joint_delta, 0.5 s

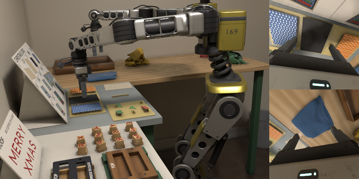R joints 92 15 -89 26 -91 93 -169, 628 -244 148, -1 0 -100, 0 -100 0, 110. L joints 88 25 -103 60 -84 77 -119, 569 187 48, 0 -1 -100, 45 -89 1, 110. Torso joints 403. Base. Camera 100 1323 419, 19 -94 -30, -98 -19 -5

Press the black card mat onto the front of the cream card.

R500499500497500500499500 L486494495491490485501500 B500500500
